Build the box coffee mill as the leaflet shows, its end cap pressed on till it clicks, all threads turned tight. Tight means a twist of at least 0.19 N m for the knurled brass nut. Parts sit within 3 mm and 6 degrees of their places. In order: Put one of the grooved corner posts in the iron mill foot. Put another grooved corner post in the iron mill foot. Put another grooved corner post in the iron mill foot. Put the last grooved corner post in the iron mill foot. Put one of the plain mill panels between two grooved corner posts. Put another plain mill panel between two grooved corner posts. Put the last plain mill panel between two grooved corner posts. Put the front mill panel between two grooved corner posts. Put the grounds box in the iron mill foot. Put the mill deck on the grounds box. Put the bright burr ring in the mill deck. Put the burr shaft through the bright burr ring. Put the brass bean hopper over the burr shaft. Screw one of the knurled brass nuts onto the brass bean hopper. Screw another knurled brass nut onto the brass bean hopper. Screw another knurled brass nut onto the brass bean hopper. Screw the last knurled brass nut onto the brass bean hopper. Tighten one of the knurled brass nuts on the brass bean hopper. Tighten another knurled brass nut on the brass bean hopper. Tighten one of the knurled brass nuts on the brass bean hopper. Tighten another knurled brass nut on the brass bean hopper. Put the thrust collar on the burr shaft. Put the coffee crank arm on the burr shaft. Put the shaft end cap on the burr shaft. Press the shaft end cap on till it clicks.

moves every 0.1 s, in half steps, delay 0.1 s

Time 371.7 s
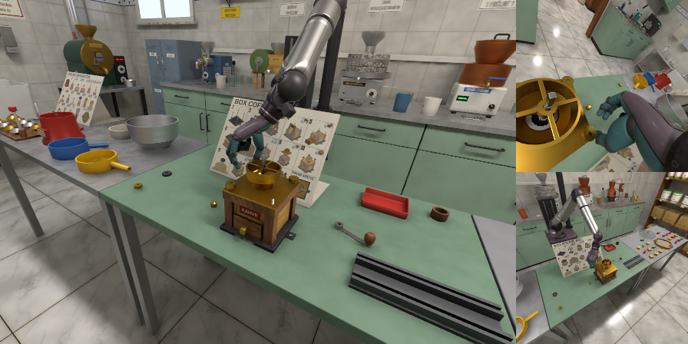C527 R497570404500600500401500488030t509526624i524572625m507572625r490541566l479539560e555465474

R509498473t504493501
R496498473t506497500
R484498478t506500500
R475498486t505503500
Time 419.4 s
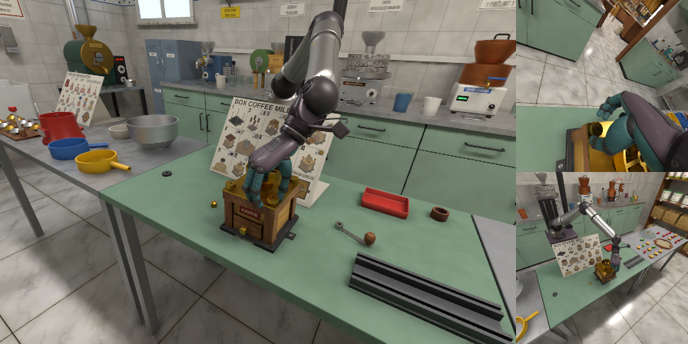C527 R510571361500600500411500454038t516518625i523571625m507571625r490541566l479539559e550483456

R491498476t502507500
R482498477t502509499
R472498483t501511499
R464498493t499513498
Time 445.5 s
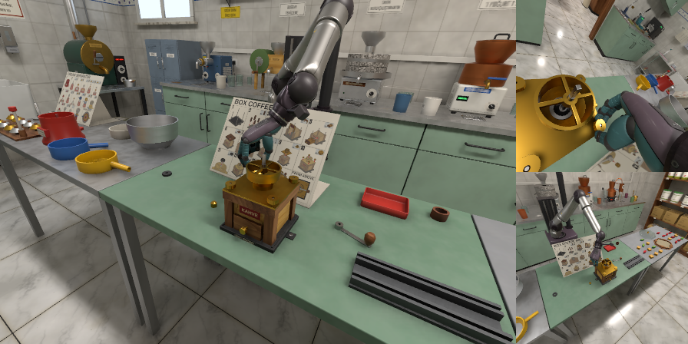C527 R502571401500600500400500497016t509531624i524560625m507563626r491541557l479540552e560470472

R498498506500584500500t512530487i498488495m499483492l500501499
R500498506500576500500t514530488r499501499
R500498506500544500500t515530488r500501499
R499498502500506500500t516529488i496487495m498485493r500502499l500501500
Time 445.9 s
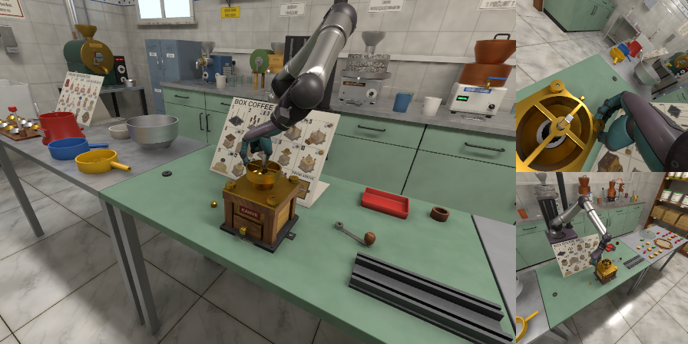C527 R502571401499600500408499540013t507533623i525560625m508561625r490542556l478541551e561477465

hold
R500498500501490498500t518529488i496486495
hold
hold
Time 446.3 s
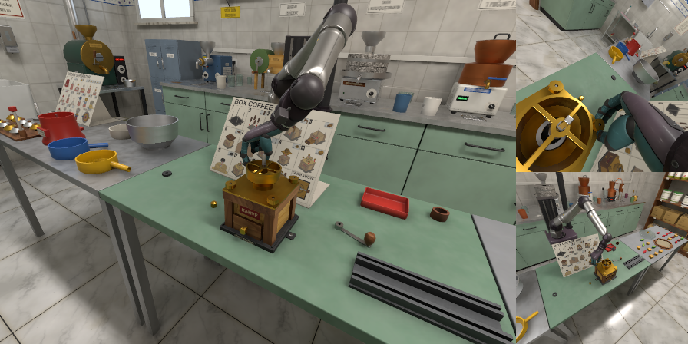C527 R502571401500600500406500535014t508532623i524561625m507561625r490543556l478542551e561477465

Rt518530487i497484494
R498498499498496499500t514523492i497488496m499489495
R498498499498468499500t505508499i499496499m500496499
R498496499500436500500t500499500i500501500m500501500
R500496500500412500500t500497500i500503500m500503500
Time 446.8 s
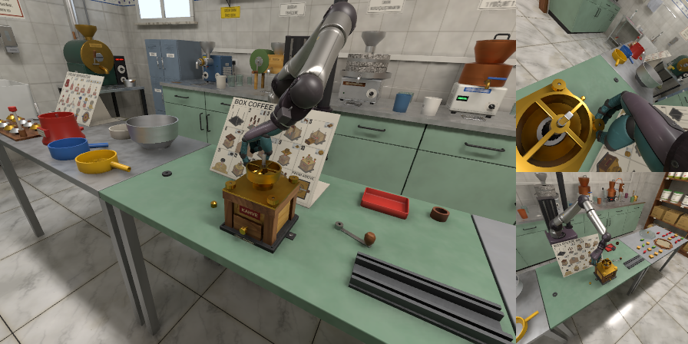C527 R502571401500600500402500520016t508530624i524562625m507561625r490543556l478542551e561474468

R500498500500404500500t500496499i500505500m500506500
R501498503498402499500t503495500i500507500m500507500r500498503l501498502
R501498504498408499500t506496500i500504500l500499503
R503498505498436499500t505498501i500501500m500502500r500498507l501498506
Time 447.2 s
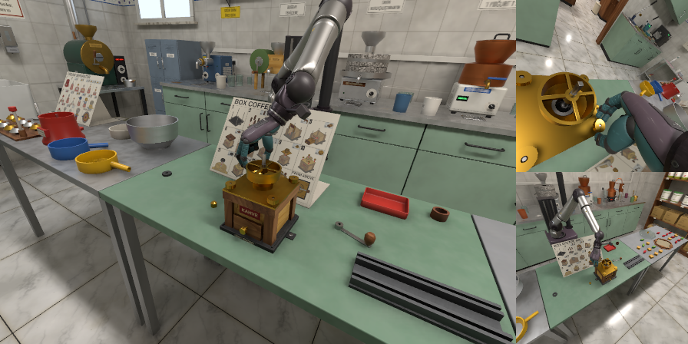C527 R502570401500600500407500463029t511525624i524569625m507568625r490541558l478540553e556464477

R501498504499466502500t503500501r500500504l500499504
Rr500499503
R499498502t501501500r500500502l500500502
Rt501501500r500500502
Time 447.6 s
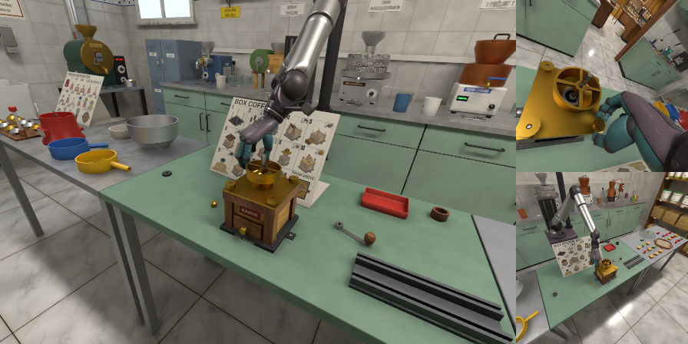C527 R502570401499600500414499449028t514525625i524568625m507568625r490541563l478539557e554462478

Rt501506500i500495500m500495500r500500503l501500503
hold
Rt500505500i500495500m500495500
Rt500500499i500495500m500495500
Rt501507498i499497499m500497499
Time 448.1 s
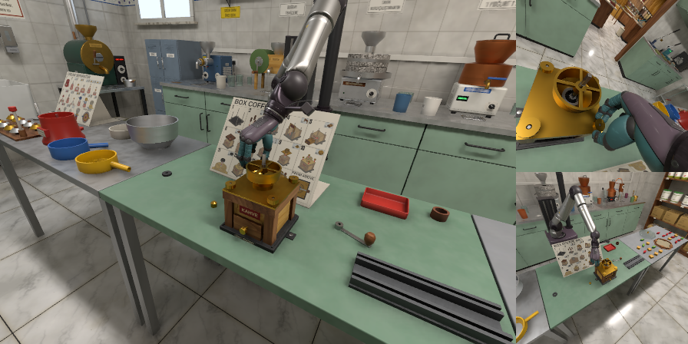C527 R502570401499600500414499449020t515528624i524562626m507563626r490541566l479539560e554462478

Rt502519494i498492497m499492496r500500498l500500498
Rt503530489i498488495m499488494r500500497
Rt504532487i498486495m499486493l501500497
Rr500500497l501500497
Rt503530488r500500497
Rl500500498
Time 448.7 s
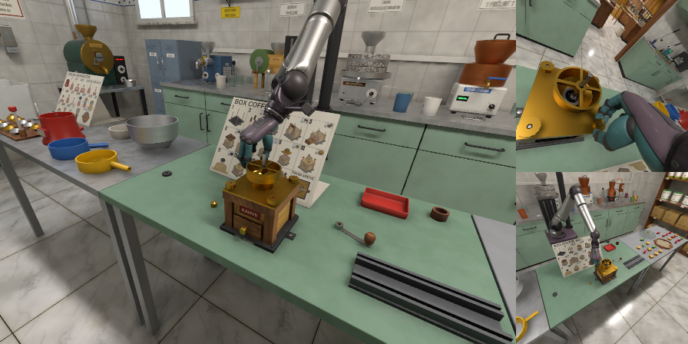C527 R502570401499600500414499449016t515531624i524562625m506563625r490540562l479539556e555462478

R497500503r500500497l500500498
R497500503500506500500
R497500503500528500500r500501497l500501498
R497500503500554500500
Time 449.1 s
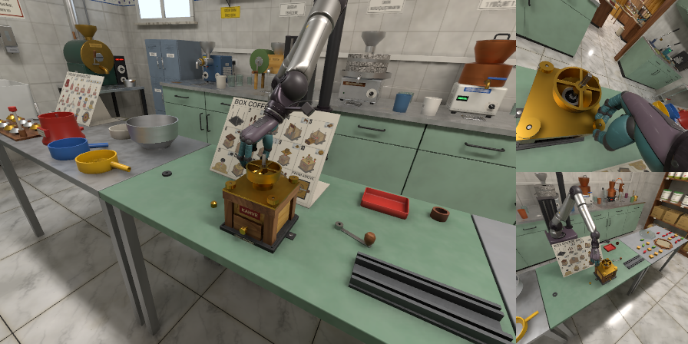C527 R502571401499600500412500453016t515531624i524561625m506563625r490540559l479540554e555462478

R499500504500574500500
R499500504500582500500r500501498l500501498
R499498504500584500500e518548455
R496498505500584500500t509529488
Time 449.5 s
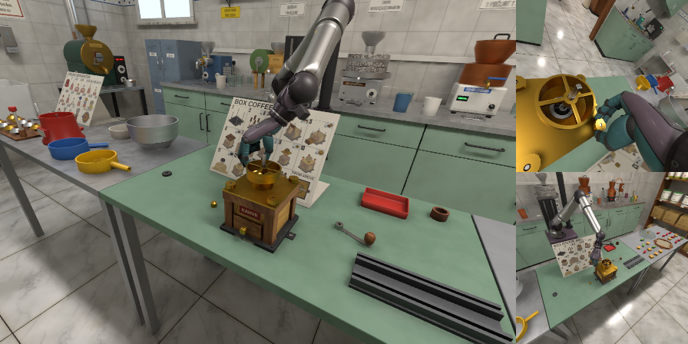C527 R502571401500600500400500497015t509532623i524560625m507563625r490542556l478541552e561470472

R498498506500584500500t512529488m499485493r499502499l500501499
R498498506500576500500
R500498506500544500500t516529488
R499498502501508498500i496487495m499488495
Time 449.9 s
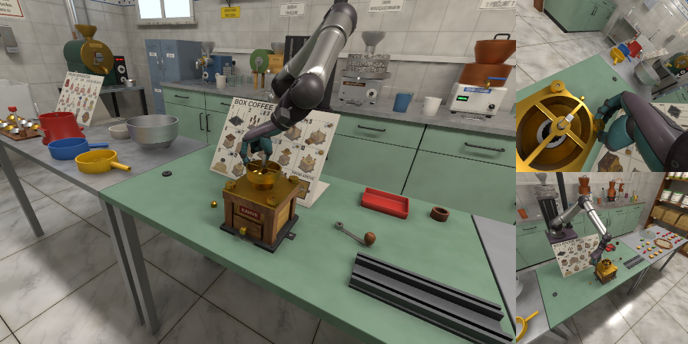C527 R502571401499600500408499540013t507533623i525561625m506561624r490543556l478542551e561477465

R499498502501490498500
Rt518528488i496486494
hold
hold
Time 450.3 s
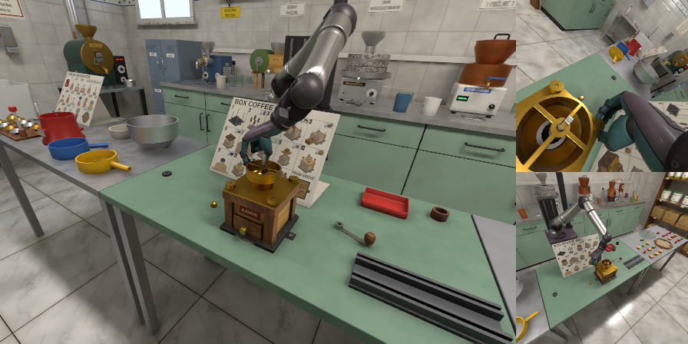C527 R502571401500600500406500535014t508533623i523562625m506561624r490543556l478542551e561476465

Rt518529488i498484494
Rt514522492i498487495m500491496
R498498499t505508498i499496499m500497499
Rt499499500i499501500m500502500
Rt499497500i499503500m500504500
Rt501495500i499505500m500505500
